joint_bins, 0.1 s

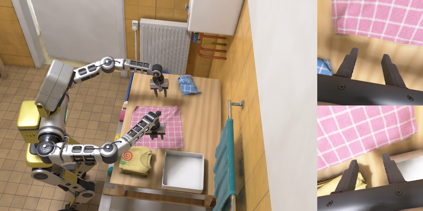R joints 94 10 -93 55 -90 80 -36, 599 -44 930, 18 7 -98, 98 -14 17, 46. L joints 101 24 -118 39 -63 74 -89, 644 275 932, 16 -7 -98, -97 16 -17, 46. Torso joints 359. Base. Camera 472 -1044 2484, 8 62 -78, 100 -7 4

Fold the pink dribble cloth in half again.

123 125 130 119 132 128 119 106 125 124 127 126 128 131 132 106 128 128 128 128
